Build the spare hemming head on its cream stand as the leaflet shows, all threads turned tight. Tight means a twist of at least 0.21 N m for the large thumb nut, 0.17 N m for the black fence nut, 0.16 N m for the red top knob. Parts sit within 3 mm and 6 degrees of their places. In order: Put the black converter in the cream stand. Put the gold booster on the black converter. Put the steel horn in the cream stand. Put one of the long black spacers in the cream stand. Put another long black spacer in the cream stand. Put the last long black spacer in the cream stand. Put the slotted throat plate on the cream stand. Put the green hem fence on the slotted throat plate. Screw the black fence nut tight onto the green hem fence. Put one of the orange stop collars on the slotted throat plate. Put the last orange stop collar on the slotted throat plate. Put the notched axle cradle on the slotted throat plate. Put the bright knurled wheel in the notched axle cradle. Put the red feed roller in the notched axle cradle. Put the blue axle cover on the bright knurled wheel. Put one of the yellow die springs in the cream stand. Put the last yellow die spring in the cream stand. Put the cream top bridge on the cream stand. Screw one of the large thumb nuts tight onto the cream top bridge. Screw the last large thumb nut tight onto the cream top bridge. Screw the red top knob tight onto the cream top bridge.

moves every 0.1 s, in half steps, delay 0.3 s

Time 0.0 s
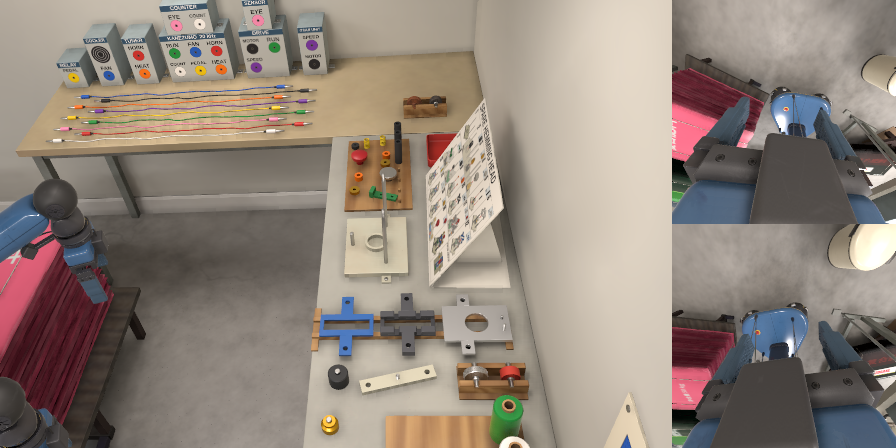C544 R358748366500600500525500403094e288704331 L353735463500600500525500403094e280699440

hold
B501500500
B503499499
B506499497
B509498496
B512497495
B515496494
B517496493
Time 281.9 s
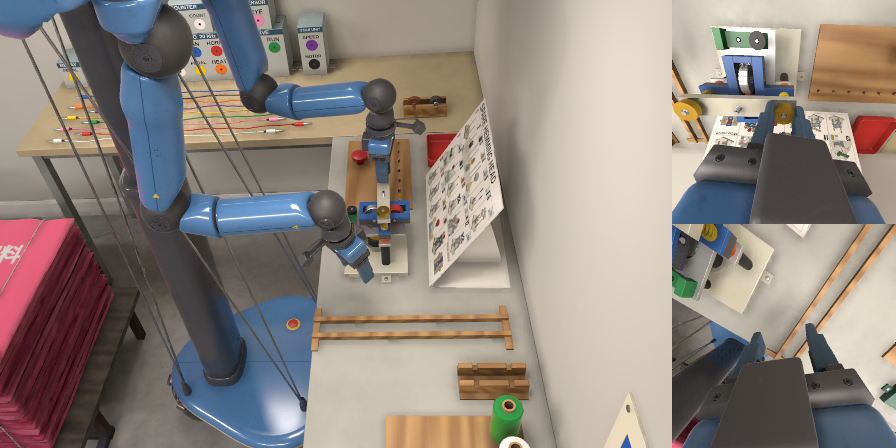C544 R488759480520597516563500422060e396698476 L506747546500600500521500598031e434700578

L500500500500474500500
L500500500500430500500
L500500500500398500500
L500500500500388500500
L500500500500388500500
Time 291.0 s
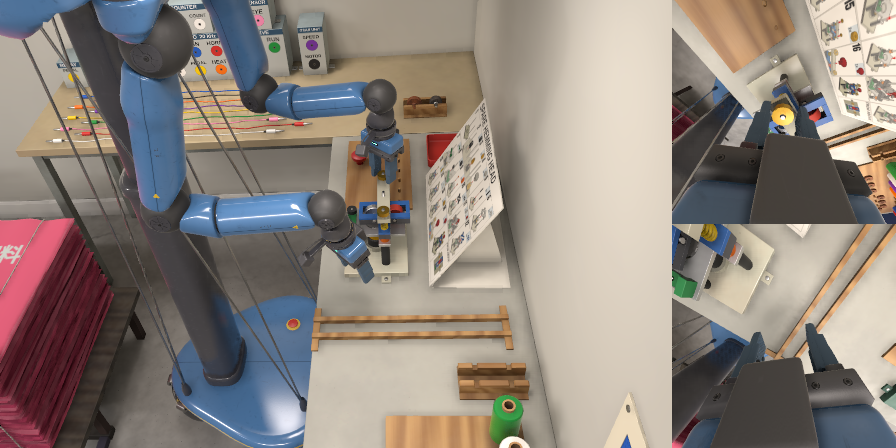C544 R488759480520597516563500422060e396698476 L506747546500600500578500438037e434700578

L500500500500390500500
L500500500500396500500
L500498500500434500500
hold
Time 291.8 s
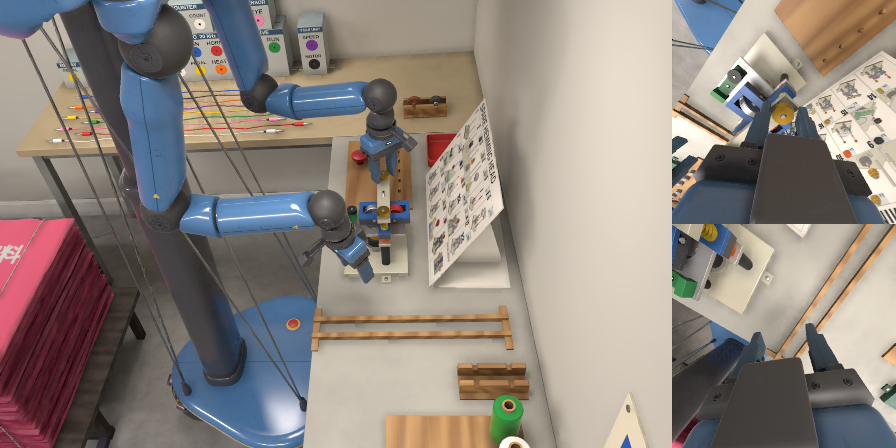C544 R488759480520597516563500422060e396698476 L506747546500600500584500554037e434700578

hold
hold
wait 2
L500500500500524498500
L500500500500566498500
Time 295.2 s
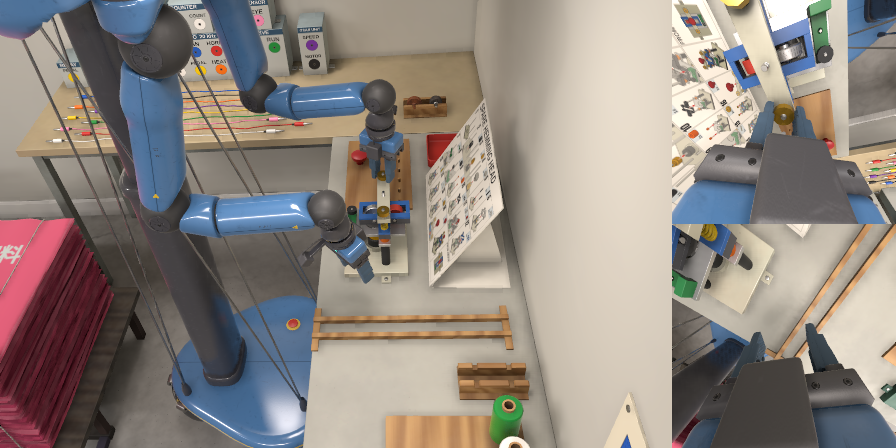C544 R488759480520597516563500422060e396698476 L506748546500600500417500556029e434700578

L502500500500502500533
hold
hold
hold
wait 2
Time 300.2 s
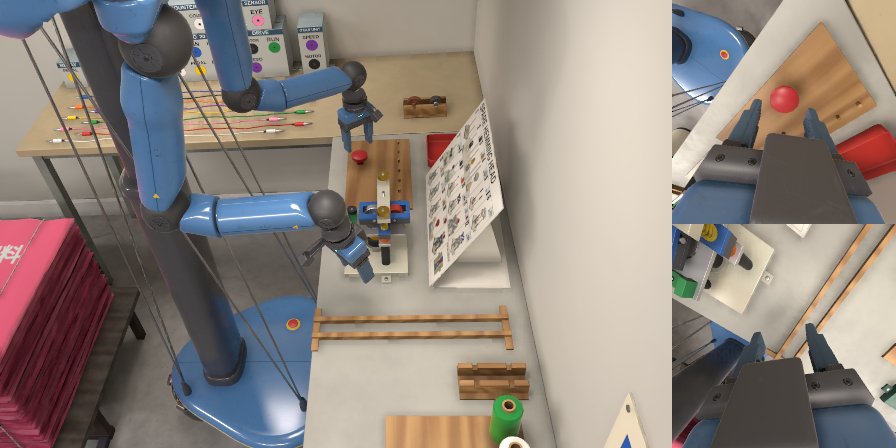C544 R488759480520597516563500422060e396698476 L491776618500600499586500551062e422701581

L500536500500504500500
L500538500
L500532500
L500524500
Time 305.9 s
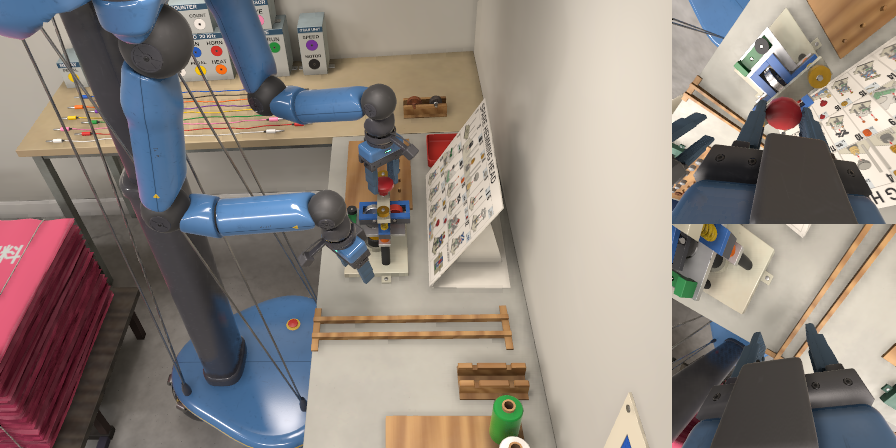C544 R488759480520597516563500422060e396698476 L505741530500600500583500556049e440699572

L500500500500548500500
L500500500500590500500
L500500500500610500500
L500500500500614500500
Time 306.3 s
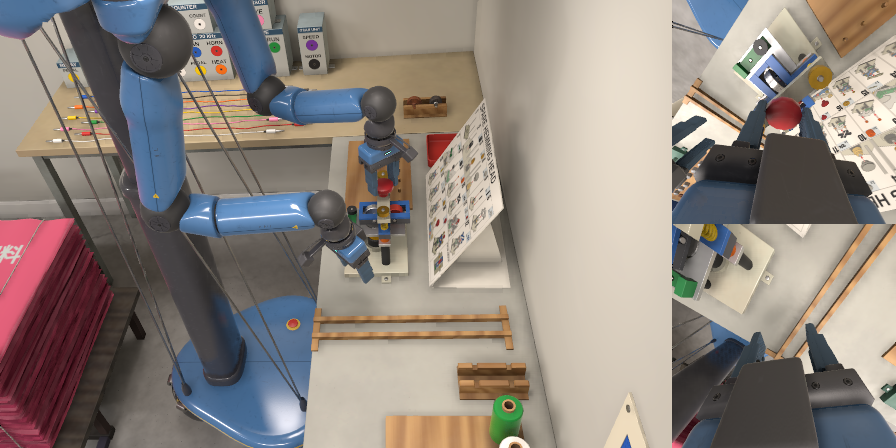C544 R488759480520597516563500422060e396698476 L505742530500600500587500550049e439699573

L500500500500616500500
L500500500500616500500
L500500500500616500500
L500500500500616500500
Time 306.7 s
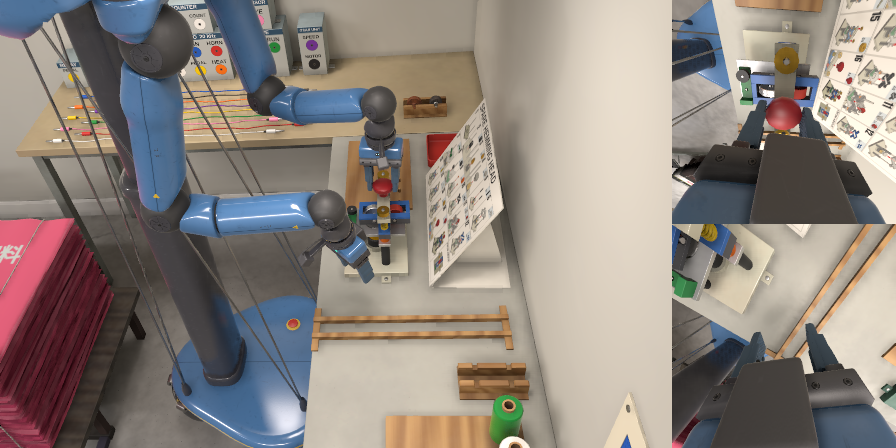C544 R488759480520597516563500422060e396698476 L505742530500600500595500470049e439699573

L500500500500614500500
L500500500500614500500
L500500500500616500500
L500500500500616500500
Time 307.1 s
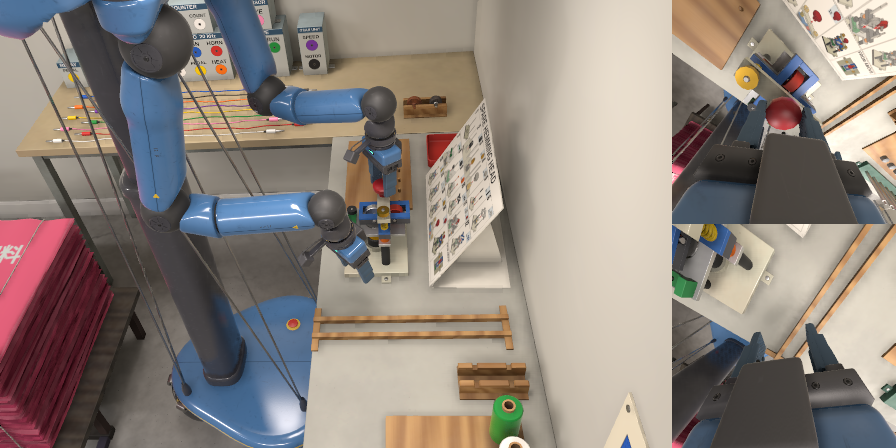C544 R488759480520597516563500422060e396698476 L505742530500600500538500408049e439699573

L500500500500616500500
L500500500500616500500
L500500500500616500500
L500500500500616500500
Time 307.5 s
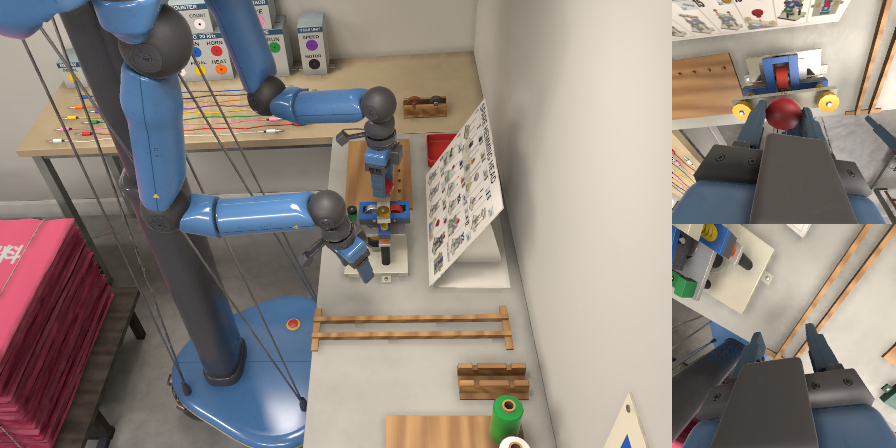C544 R488759480520597516563500422060e396698476 L505742530500600500454500411049e440699572

L500500500500614500500
L500500500500614500500
L500500500500616500500
L500500500500616500500
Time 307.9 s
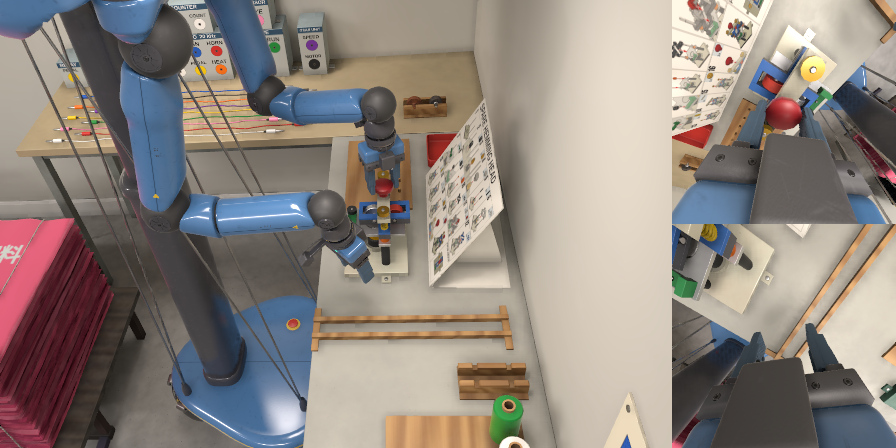C544 R488759480520597516563500422060e396698476 L505742529500600500402500479049e439699573

L500500500500616500500
L500500500500616502500
L500500500500614502500
L500500500500614500500
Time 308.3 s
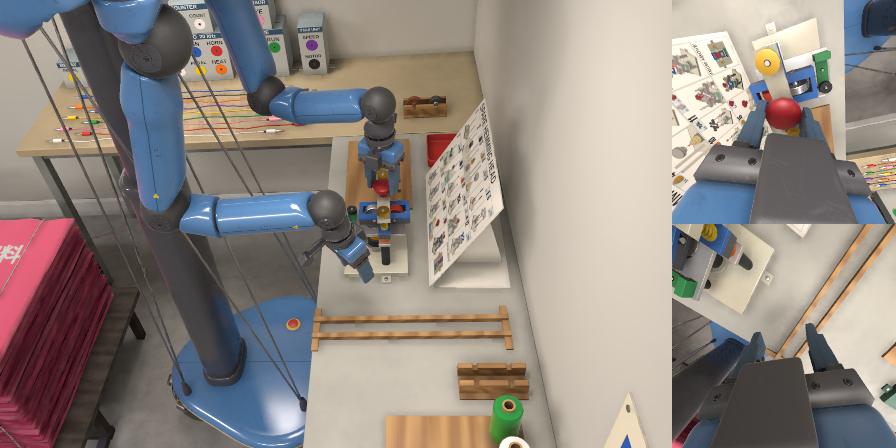C544 R488759480520597516563500422060e396698476 L505742529500600500421500561049e439699573

L500500500500616502500
L500500500500608502500
L500500500500566500500
L500500500500524500500
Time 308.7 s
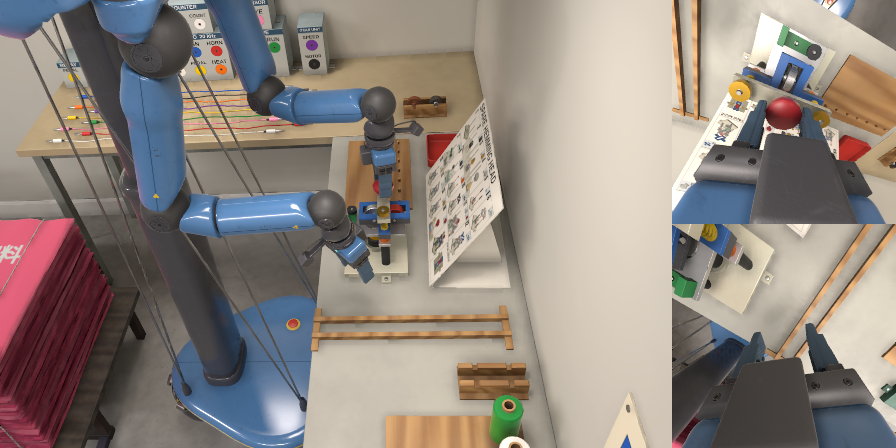C544 R488759480520597516563500422060e396698476 L505742530500600500496500600049e439699573

hold
hold
L500500500500500500510
L500500500500500500508
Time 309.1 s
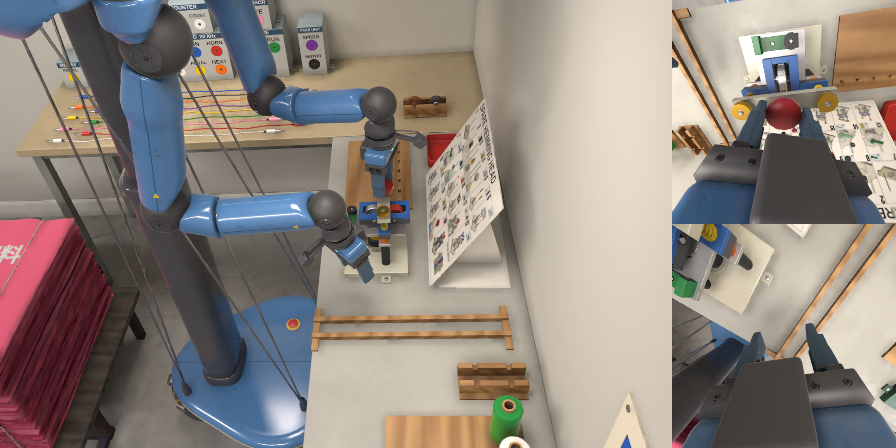C544 R488759480520597516563500422060e396698476 L505742530500600500536500593049e440699572

hold
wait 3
L500500500500492500500
L500500500500450500500
L500500500500406500500
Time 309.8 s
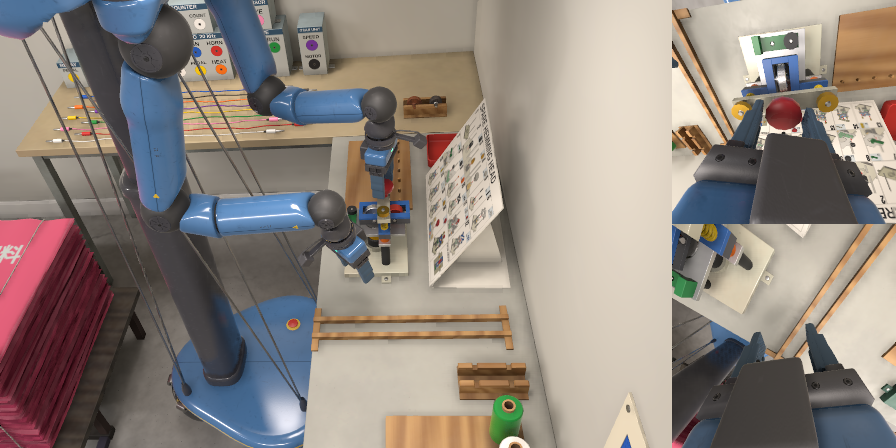C544 R488759480520597516563500422060e396698476 L505742530500600500536500593057e439699573

L500500500500386500500
L500500500502384500500
L500498500502382500500
L500498500500382500500
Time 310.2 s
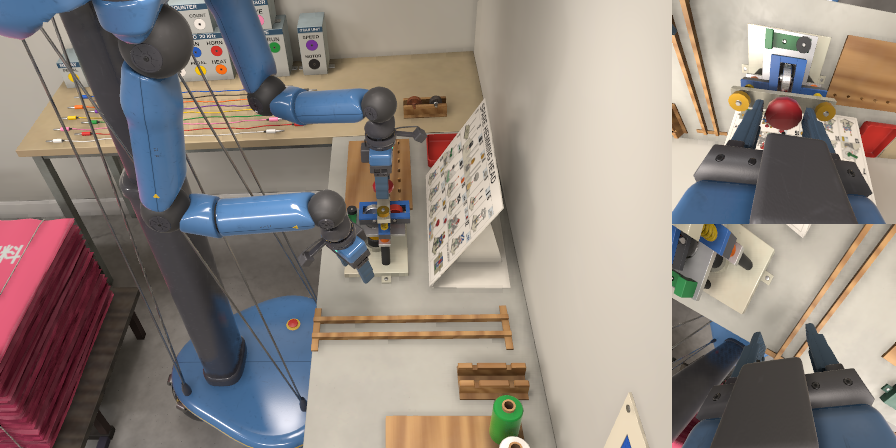C544 R488759480520597516563500422060e396698476 L505742529500600500500500600057e439699573

L500500500500382500500
L500500500500382500500
L500498500500382500500
L498500500500382500500
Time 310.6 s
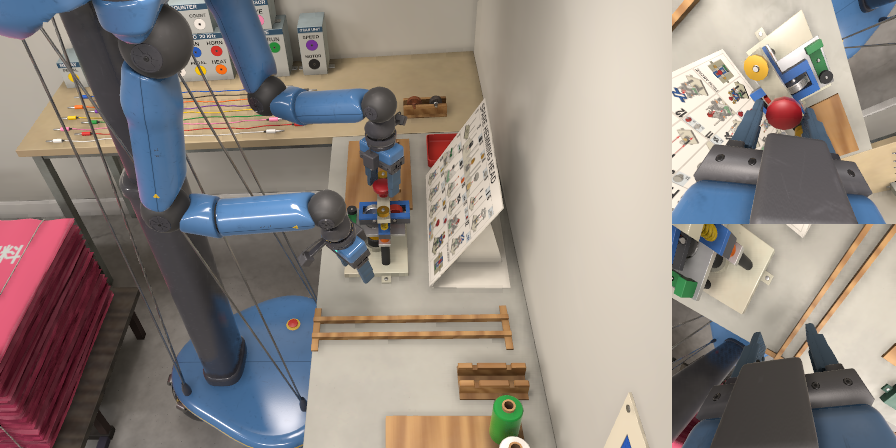C544 R488759480520597516563500422060e396698476 L505742529500600500422500563057e440699572

L498500500502382500500
L500500500502382500500
L500498500500382500500
L500498500500382500500
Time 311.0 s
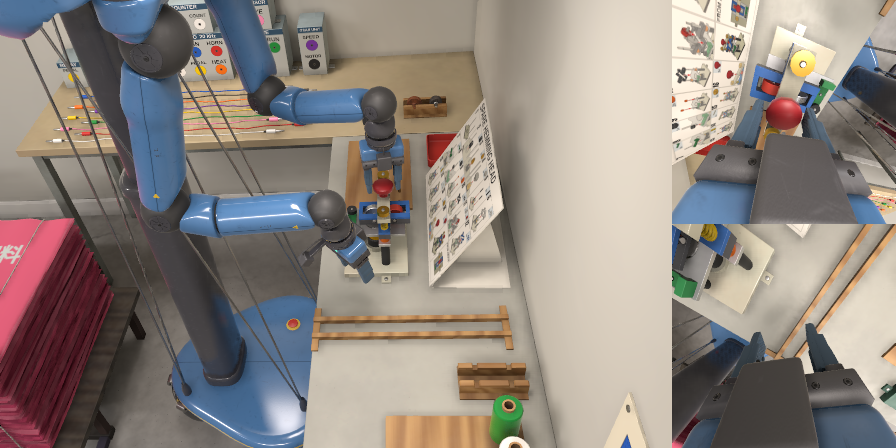C544 R488759480520597516563500422060e396698476 L505742529500600500402500479057e439699573

L500500500500382500500
L500500500500382500500
L500500500500382500500
L500500500500382500500
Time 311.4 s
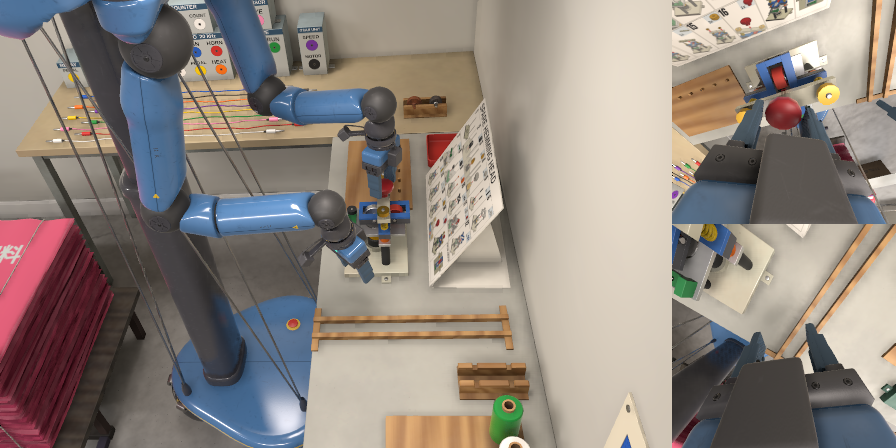C544 R488759480520597516563500422060e396698476 L505742529500600500455500411057e440699572

L500500500500384498500
L500498500500384500500
L500498500500382500500
L500500500500390500500
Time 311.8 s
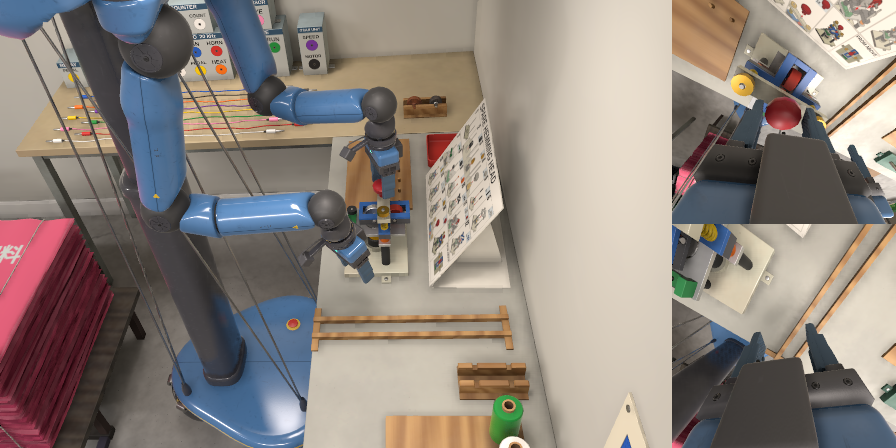C544 R488759480520597516563500422060e396698476 L505742529500600500542500409057e440699572

L498500500500432500500
L500500500500476500500
L500500500
hold
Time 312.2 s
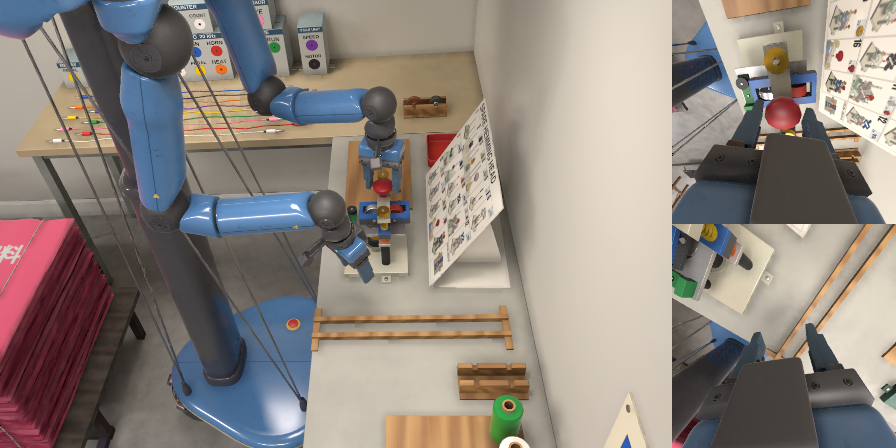C544 R488759480520597516563500422060e396698476 L505742529500600500596500473057e440699572

L500498500500500500478
hold
hold
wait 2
L500500500
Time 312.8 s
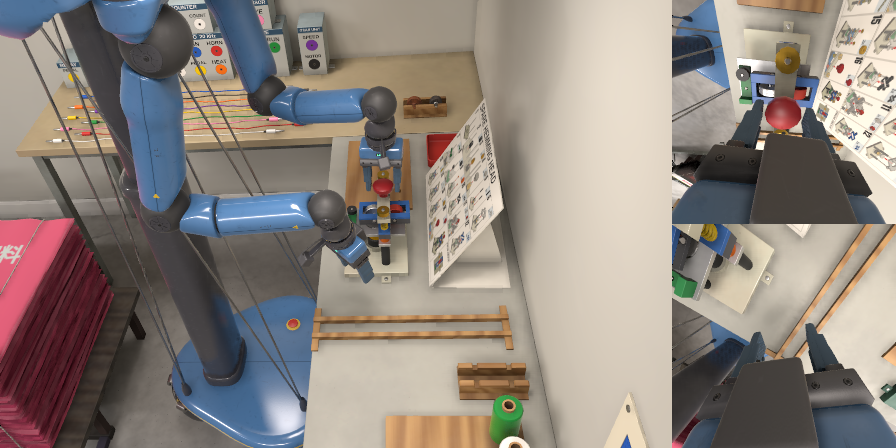C544 R488759480520597516563500422060e396698476 L505742529500600500599500484057e440699572

L500500500500508500500
L500500500500550500500
L500500500500594500500
L500500500500614500500
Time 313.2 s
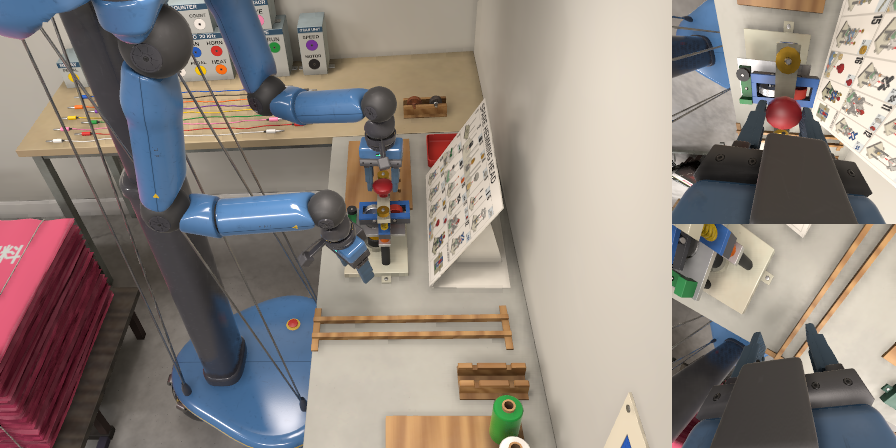C544 R488759480520597516563500422060e396698476 L505742529500600500599500483048e440699572

L500500500500618500500
L500500500500618500500
L500500500500618500500
L500500500500618500500
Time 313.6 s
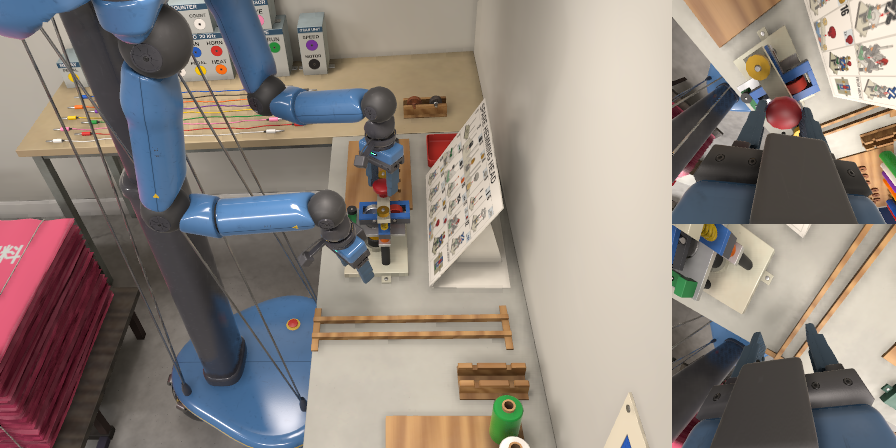C544 R488759480520597516563500422060e396698476 L505742529500600500565500424048e440699572

L500500500500618500500
L500500500500618500500
L500502500500618500500
L500502500500618500500
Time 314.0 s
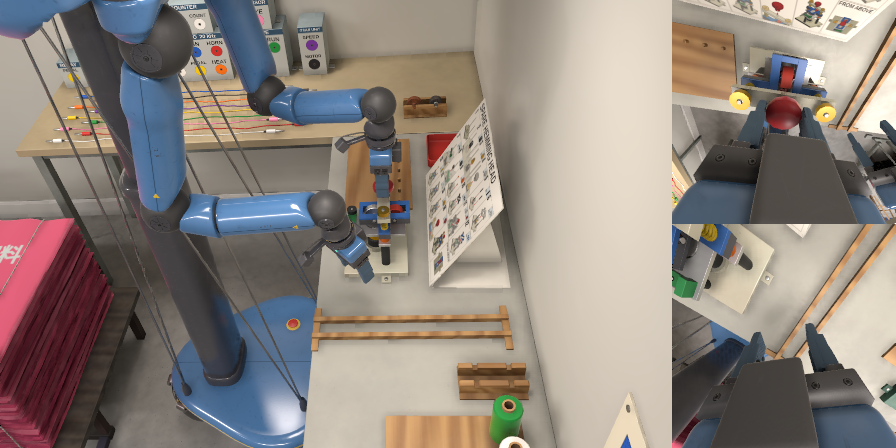C544 R488759480520597516563500422060e396698476 L505742530500600500481500402048e439699573

L500502500500618502500
L500502500500618502500
L500502500500618500500
L500502500500618502500
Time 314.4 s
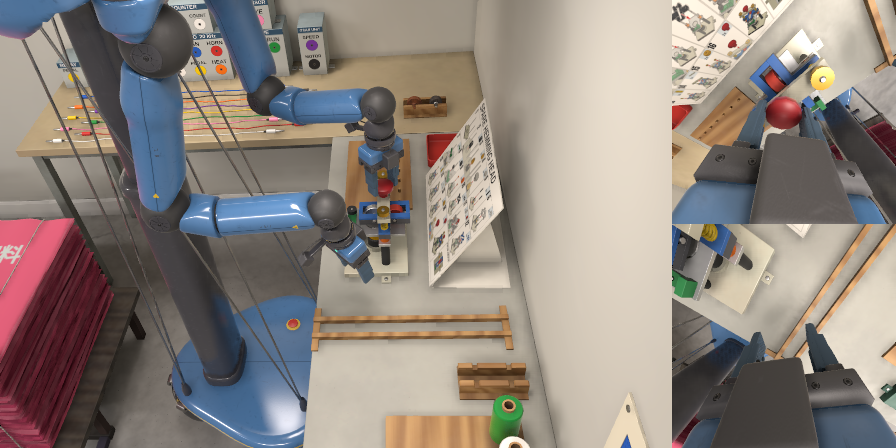C544 R488759480520597516563500422060e396698476 L505742530500600500412500453048e439699573

L500502500500618502500
L500502500500618502500
L500502500500618502500
L500502500500618502500
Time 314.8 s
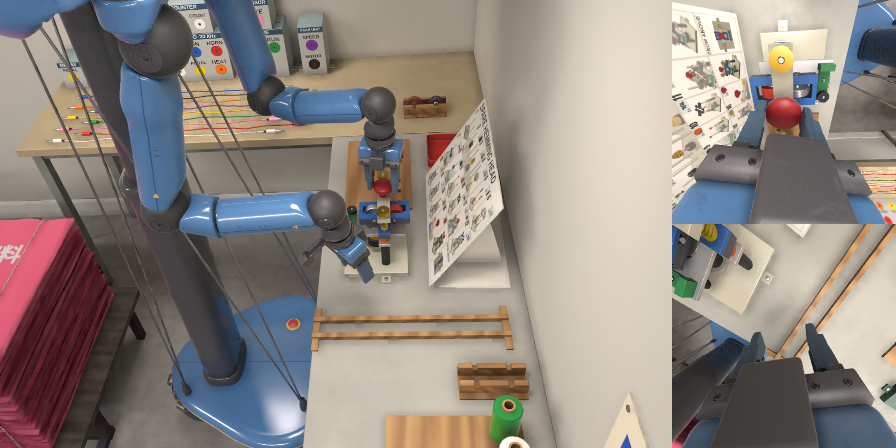C544 R488759480520597516563500422060e396698476 L505742530500600500408500539048e439699573

L500502500500618500500
L500502500500618500500
L500502500500610500500
L500502500500568500500
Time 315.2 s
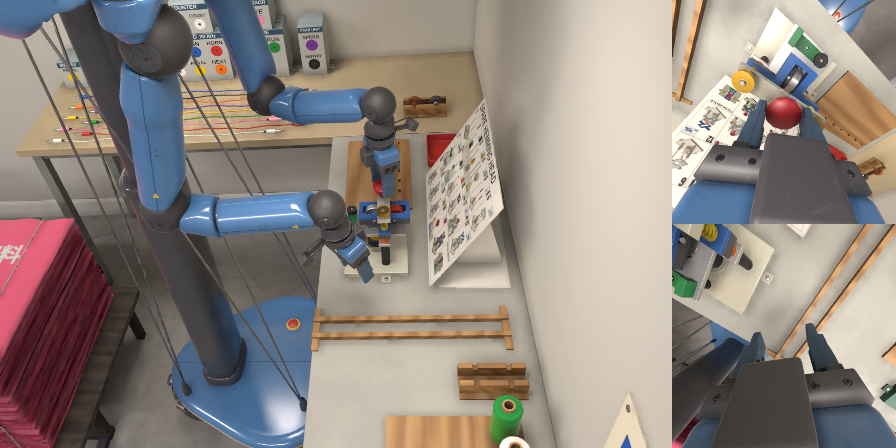C544 R488759480520597516563500422060e396698476 L505742530500600500473500596048e439699573

L500502500502524500500
hold
hold
L500502500500500500510
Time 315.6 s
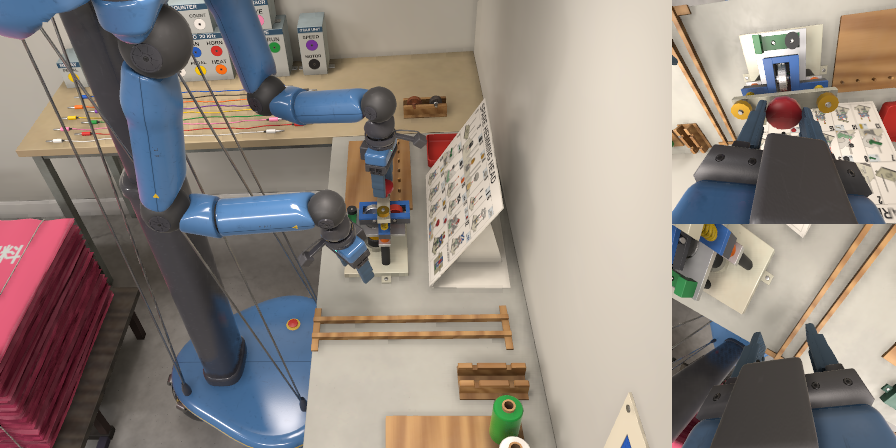C544 R488759480520597516563500422060e396698476 L505742529500600500536500593048e439699573

L500502500500500500509
hold
hold
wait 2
L498498500500472500500
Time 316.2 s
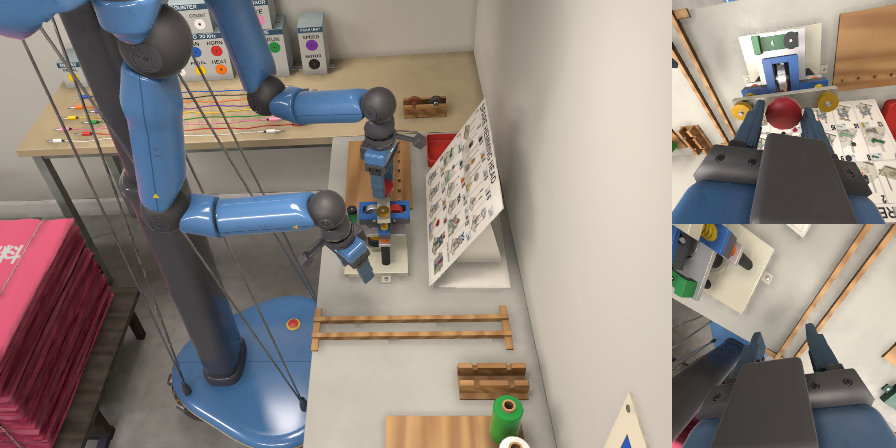C544 R488759480520597516563500422060e396698476 L505743529500600500537500593058e439699573

L498498500500424500500
L500500500500394500500
L502500500500384500500
L500500500500382500500
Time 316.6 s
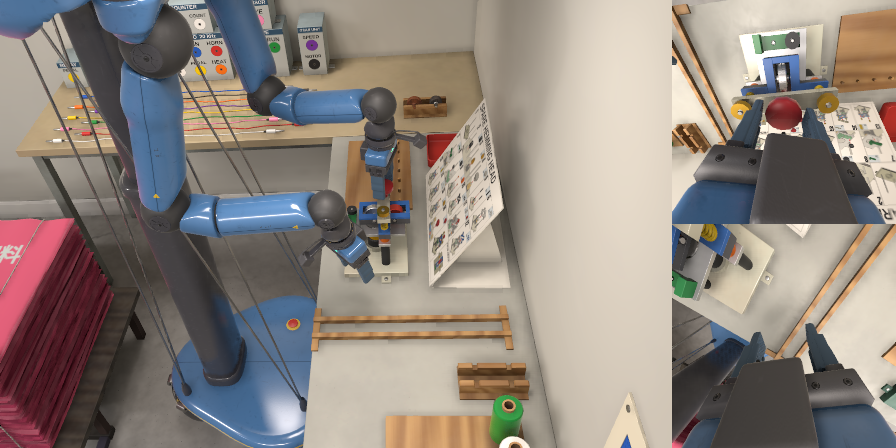C544 R488759480520597516563500422060e396698476 L505743529500600500529500596057e439699573

L500500500500382500500
L500498500500382500500
L500498500500382500500
L500500500500382502500
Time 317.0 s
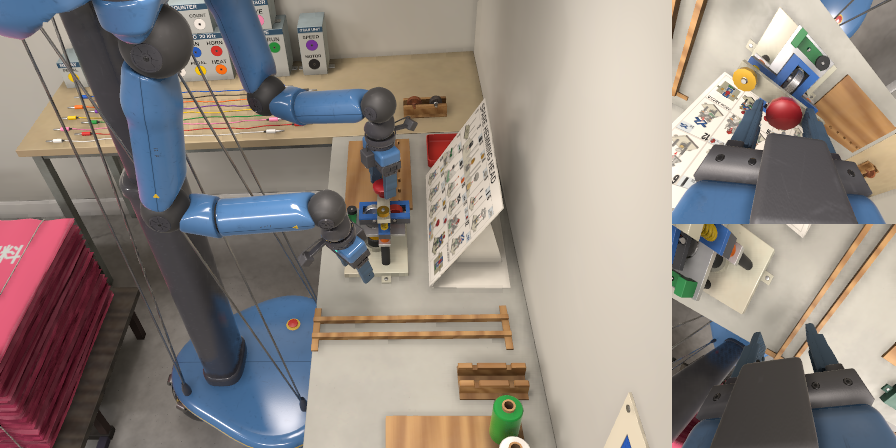C544 R488759480520597516563500422060e396698476 L505743529500600500448500585057e439699573

L500500500500382502500
L500500500500382500500
L500500500500382500500
L498500500500382500500
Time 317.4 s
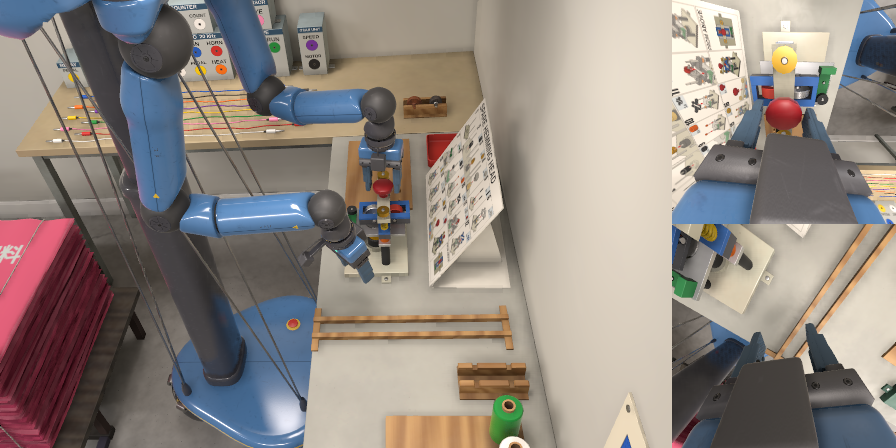C544 R488759480520597516563500422060e396698476 L505743529500600500401500512057e439699573

L500498500500382500500
L500498500500382500500
L500500500500382500500
L500500500500382500500
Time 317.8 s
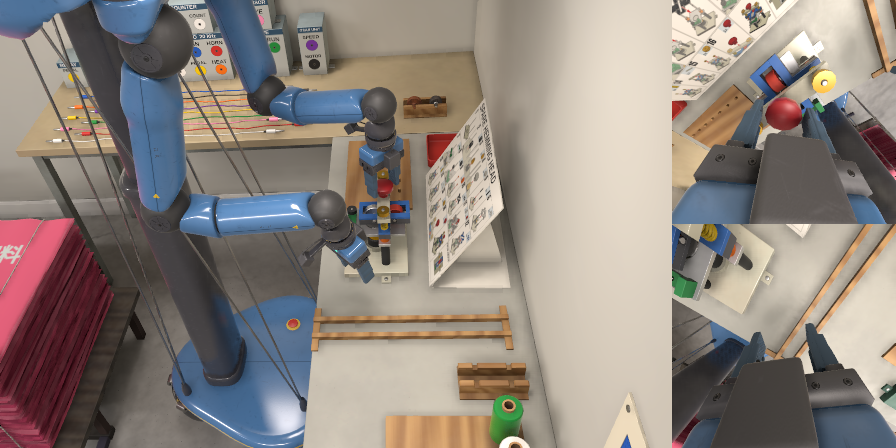C544 R488759480520597516563500422060e396698476 L505743529500600500428500430057e439699573

L500500500500382500500
L500498500500382500500
L500500500500382500500
L500500500500382500500
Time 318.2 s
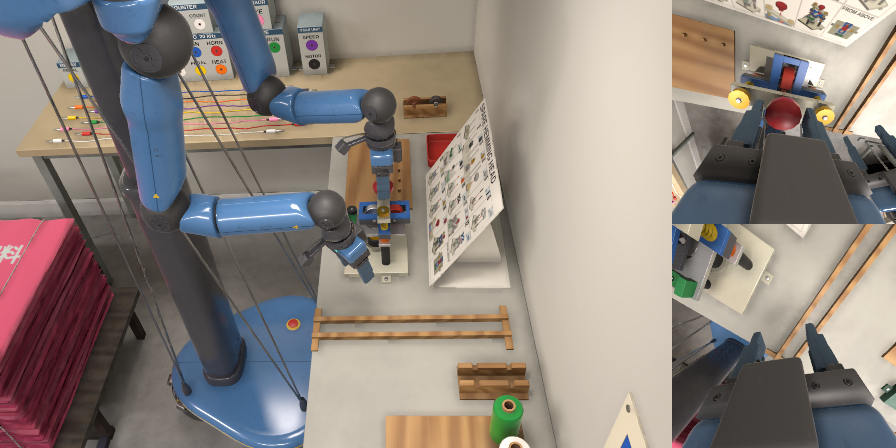C544 R488759480520597516563500422060e396698476 L505743529500600500509500400057e439699573

L500500500500382500500
L500498500500410500500
L498498500500458500500
L498500500500488500500
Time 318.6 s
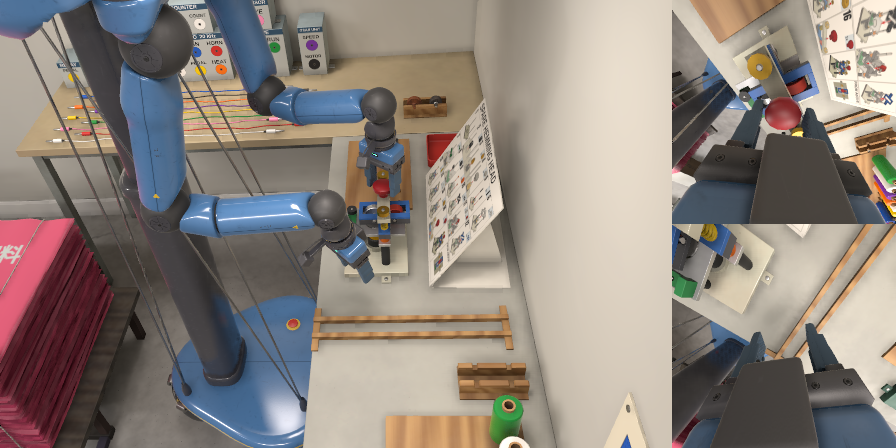C544 R488759480520597516563500422060e396698476 L505743529500600500583500445057e439699572

hold
hold
L500500500500502500477
hold
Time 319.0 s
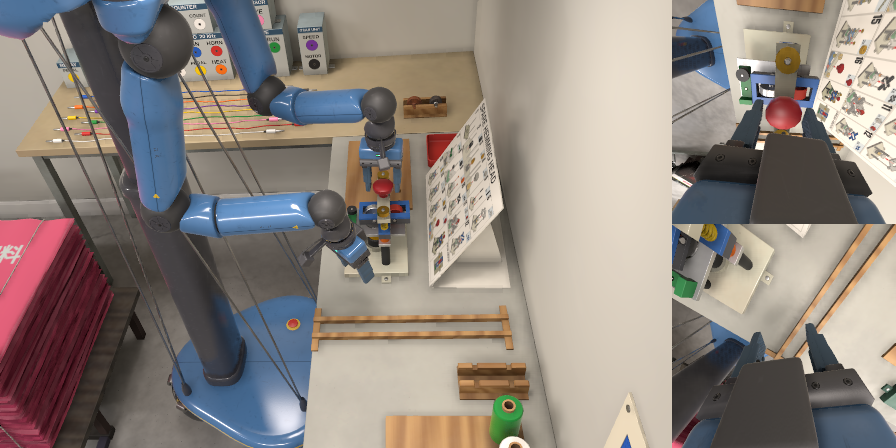C544 R488759480520597516563500422060e396698476 L505743529500600500599500484057e439699572

hold
hold
hold
hold
hold
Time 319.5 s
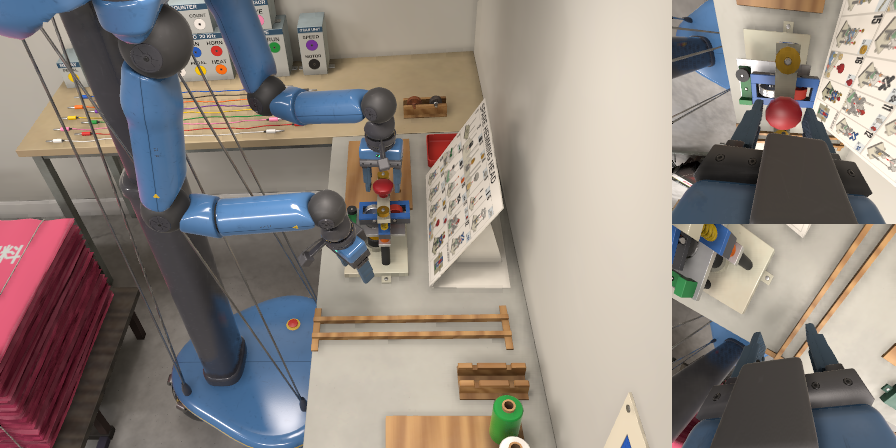C544 R488759480520597516563500422060e396698476 L505743529500600500599500483057e439699572

hold
L500498500500526500500
L500498500500574500500
L500498500500606500500
L500500500500616500500
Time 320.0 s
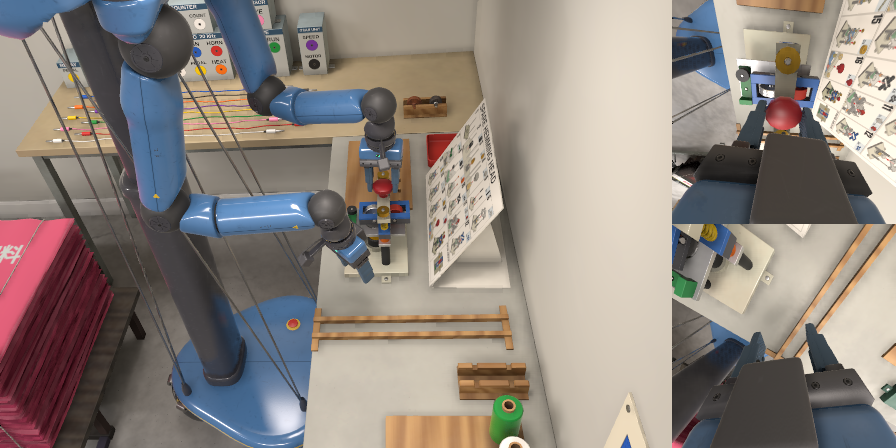C544 R488759480520597516563500422060e396698476 L505743529500600500599500483049e439699572

L500500500500618500500
L502500500500618500500
L502500500500618500500
L502500500500618500500
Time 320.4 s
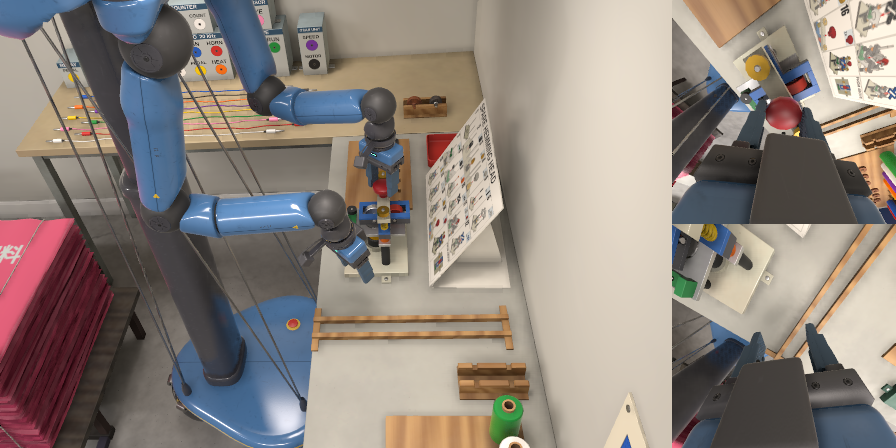C544 R488759480520597516563500422060e396698476 L505743529500600500565500424049e439699573

L502500500500618500500
L502500500500618500500
L502500500500618502500
L500500500500618502500
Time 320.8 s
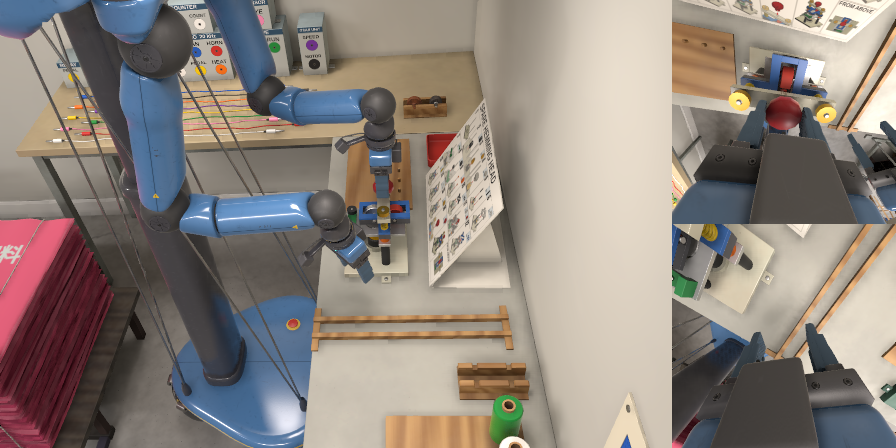C544 R487759480520597516563500422060e396698476 L505743530500600500481500402049e439699573

L500500500500618500500
L500500500500618500500
L500500498500618502500
L500500498500618500500
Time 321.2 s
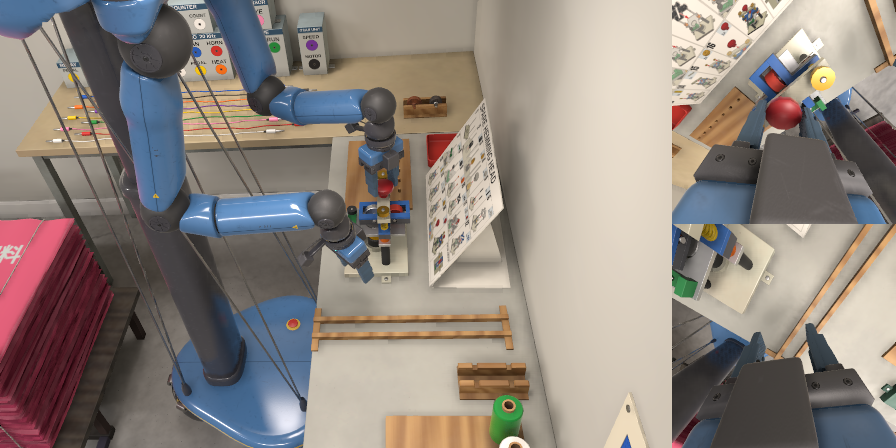C544 R487759480520597516563500422060e396698476 L505743530500600500412500453049e439699573

L500500498500618502500
L500500500500618502500
L500500500500618500500
L500500500500618500500
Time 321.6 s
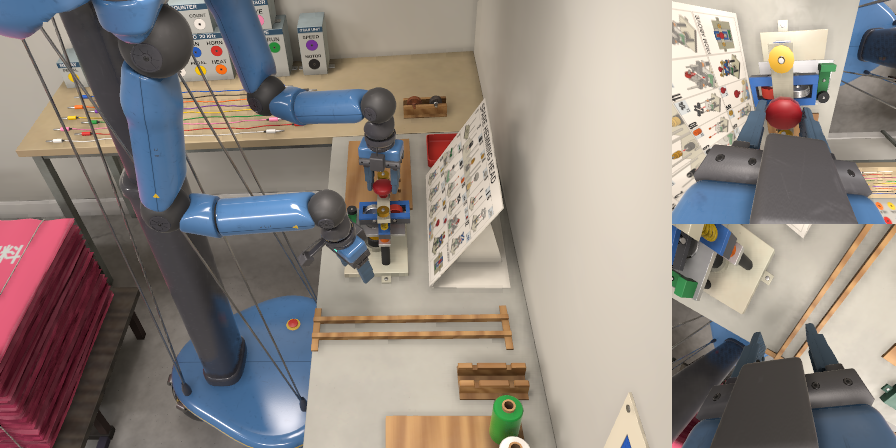C544 R488759480520597516563500422060e396698476 L505743530501600500408500539049e439699573

L500500500500618502500
L500500500500618500500
L500500500500592500500
L500500500500544500500
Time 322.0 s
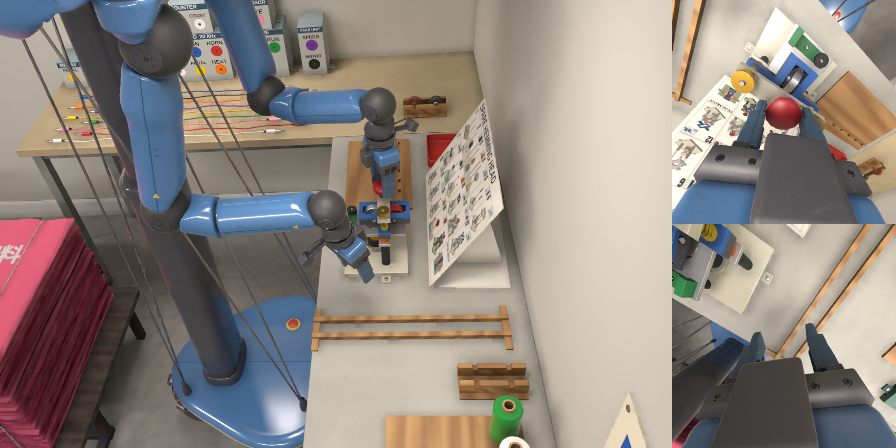C544 R488759480520597516563500422060e396698476 L505743530500600500473500596049e439699573

L500500500500512500500
hold
hold
L500500500500500500510
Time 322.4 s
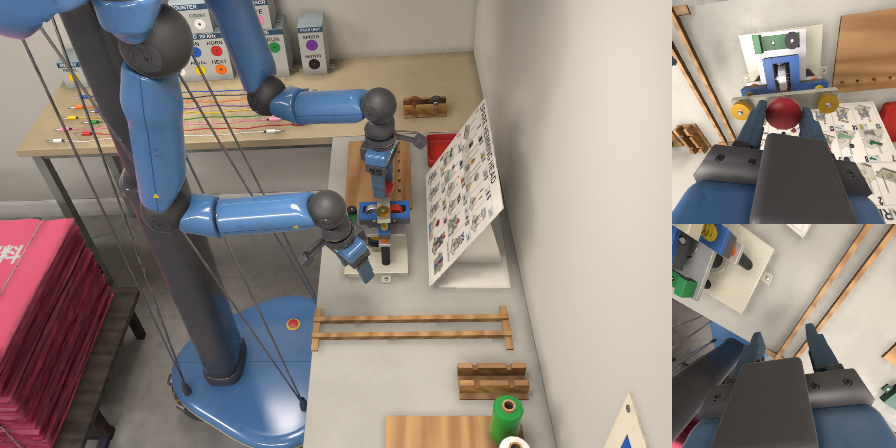C544 R488759480520597516563500422060e396698476 L505743529500600500536500593049e439699573

L500500500500500500508
hold
hold
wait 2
L500500500500474500500
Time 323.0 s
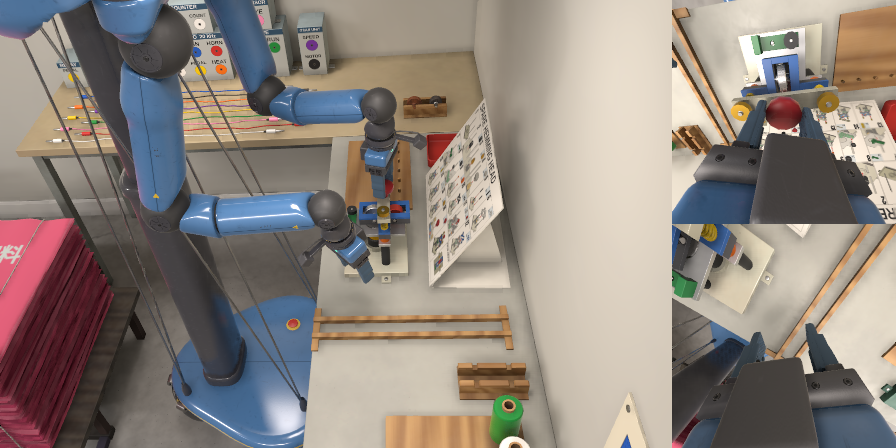C544 R488759480520597516563500422060e396698476 L505743529500600500536500593055e439699573

L500500500500426500500
L500498500500392500500
L500498500500384500500
L498500500500382500500
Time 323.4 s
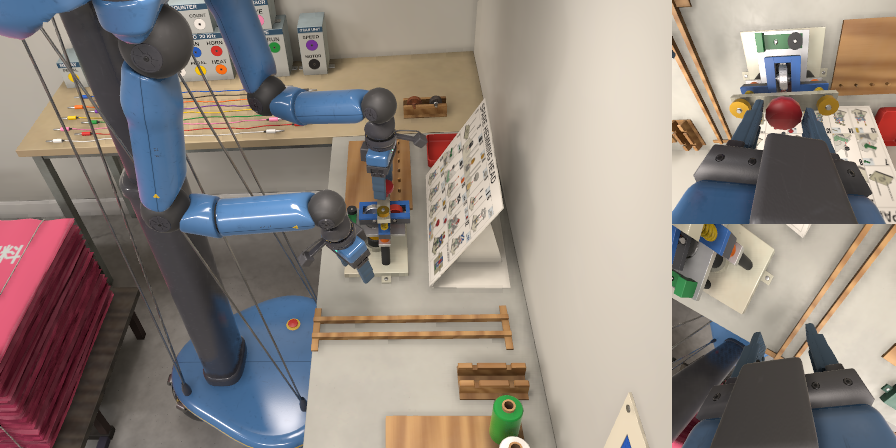C544 R488759480520597516563500422060e396698476 L505743529500600500521500598057e439699573

L498500500502382500500
L500500500502382500500
L502498500500382500500
L500498500500382500500
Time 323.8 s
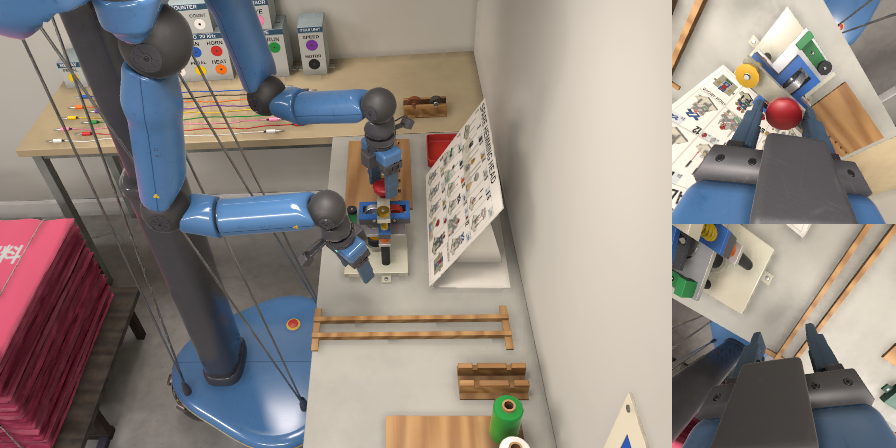C544 R488759480520597516563500422060e396698476 L505743530500600500438500579057e439699573

L500500500500382500500
L500500500500382500500
L500500500500382500500
L500500500500382500500
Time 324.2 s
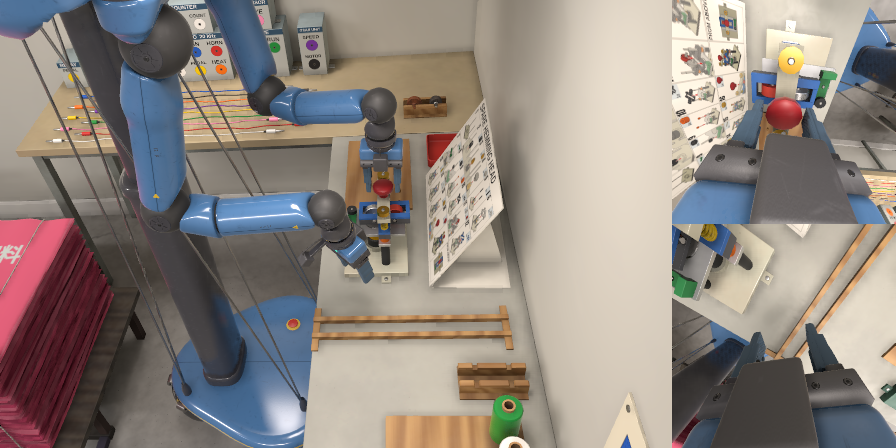C544 R488759480520597516563500422060e396698476 L505743529500600500400500501057e440699572

L500500500500382500500
L498498500500382500500
L498498500500384500500
L500500500500382500500
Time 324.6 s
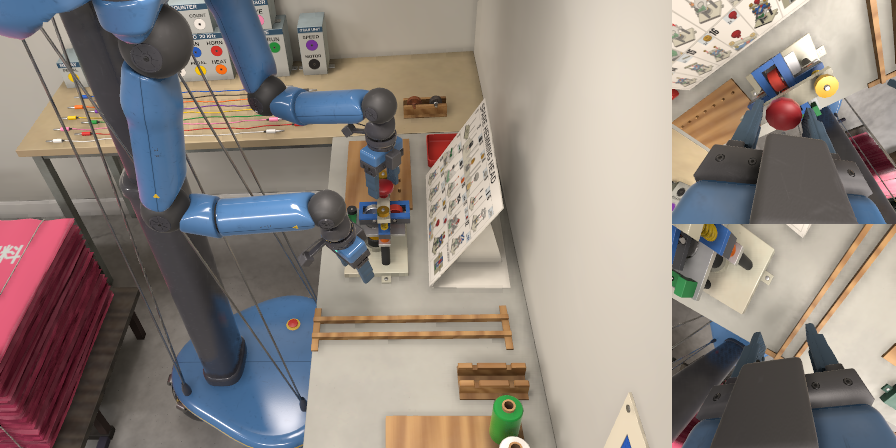C544 R488759480520597516563500422060e396698476 L505743529500600500437500423057e440699572

L500500500500382500500
L500500500500382500500
L500500500500382500500
L500500500500382500500
